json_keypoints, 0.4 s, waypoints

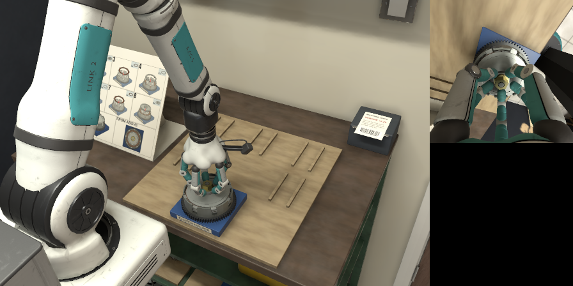R 442 0 98, 0 0 -100, -86 51 0, 33, tips 0 -24 146, 24 -8 146, 15 20 147, -14 20 146, -23 -8 146. Base. Camera -191 -444 845, 65 43 -63, 51 -86 -5
{"arm": {"points": [441.6, 0.2, 218.5, 464.6, -13.2, 98.4, 418.7, 13.9, 98.5], "thumb": [0.0, -24.4, 146.2], "index": [23.6, -7.8, 146.3], "middle": [14.7, 20.2, 146.8], "ring": [-14.1, 20.0, 146.2], "little": [-23.0, -7.7, 146.1]}, "base": [0.0, 0.0, 0.000]}

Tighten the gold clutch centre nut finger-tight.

{"arm": {"points": [442.1, 0.7, 218.1, 462.6, -3.4, 98.1, 420.9, 4.8, 98.2], "thumb": [0.0, -18.9, 146.2], "index": [18.4, -5.9, 146.3], "middle": [11.0, 15.1, 146.4], "ring": [-11.4, 15.0, 146.3], "little": [-18.1, -5.9, 146.2]}, "base": [0.1, 0.3, 0.000]}
